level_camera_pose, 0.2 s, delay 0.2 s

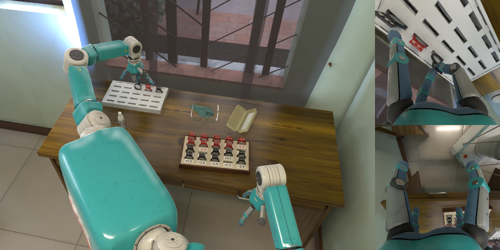R 239 1016 519, 0 100 0, -53 0 85, 126, tips 0 -73 123, 72 0 123, 0 72 123, -72 0 123. L -253 1116 1293, -1 100 -1, -20 -1 -98, 0, tips 0 6 123, 84 0 118, 0 -7 123, -85 0 117. Base. Camera 1197, 0 75 67, 100 0 0
R560754380500600500447500585126t500500500i500500500m500500500r500500500 L437779573499600499480499402000t500500500i500500500m500500500r500500500 B500500500

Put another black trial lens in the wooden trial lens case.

L442764568499600499481499402000t500493496i501500499m500510494r505500503
